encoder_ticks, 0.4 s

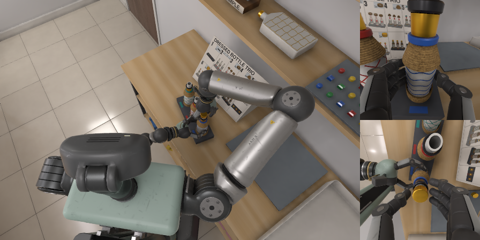R joints 127 36 -128 118 -63 19 -147, 475 -197 235, 0 1 -100, 69 -72 0, 38, tips 0 -28 145, 23 27 147, 0 28 147, -23 27 147. L joints 4 8 -41 102 -24 -21 101, 472 -195 104, 46 -85 -26, -88 -47 -1, 52, tips 0 35 144, 23 -33 146, 0 -34 147, -23 -33 146. Torso joints 751. Base. Camera -3 -172 1155, 42 8 -90, 14 -99 -3
3493,2460,593,3391,1326,2264,372,38,0,-28,145,23,27,147,0,28,147,-23,27,147,2098,2136,1580,3203,1778,1812,3201,52,0,35,144,23,-33,146,0,-34,147,-23,-33,146,751,0,0,2048

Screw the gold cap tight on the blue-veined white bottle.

3495,2460,594,3391,1325,2266,373,20,0,-21,145,23,16,146,0,16,146,-23,18,146,2097,2136,1580,3203,1778,1813,3202,37,0,14,139,23,-22,144,0,-20,144,-23,-22,144,751,0,0,2048
